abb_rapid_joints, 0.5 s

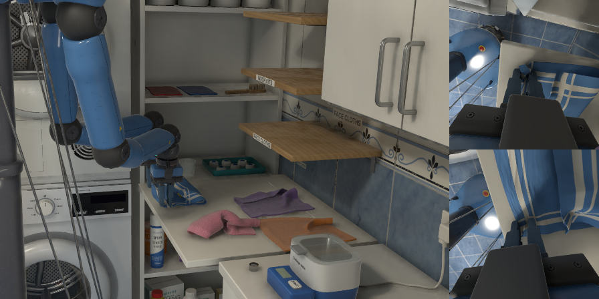R joints -47 13 79 4 -88 -42, 379 121 15, 0 9 -100, 100 -2 0, 15. L joints 19 -5 101 0 -95 70, 388 319 13, 0 1 -100, 100 -2 0, 15. Torso joints 804. Base. Camera -122 -1687 677, 35 90 -25, 94 -35 3
T_ROB_R: MoveAbsJ [-46.6,12.9,79.1,3.5,-88.3,-42.2], vmax, fine, tool0;
T_ROB_R: g_MoveTo 15.0;
T_ROB_L: MoveAbsJ [18.5,-5.2,100.5,-0.2,-94.9,70.3], vmax, fine, tool0;
T_ROB_L: g_MoveTo 14.6;
Set_torso [804.2];
Set_base [0.0,0.0,0.0];

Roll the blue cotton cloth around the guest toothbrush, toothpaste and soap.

T_ROB_R: MoveAbsJ [-46.0,13.6,77.7,3.6,-87.5,-42.8], vmax, fine, tool0;
T_ROB_R: g_MoveTo 7.0;
T_ROB_L: MoveAbsJ [18.2,-4.4,99.1,-0.3,-94.6,70.7], vmax, fine, tool0;
T_ROB_L: g_MoveTo 6.1;
Set_base [0.1,0.0,0.0];
